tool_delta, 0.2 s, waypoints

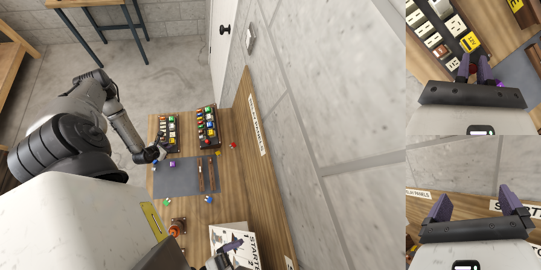R 117 513 -166, 83 -38 42, 38 -17 -91, 94. L -193 842 258, 42 77 48, 77 -2 -64, 19. Base. Head 56 69. Camera 906, 0 93 36, 100 0 0

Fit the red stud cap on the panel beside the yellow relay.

R500500500 L496500505501500501494 B500500500 E499500
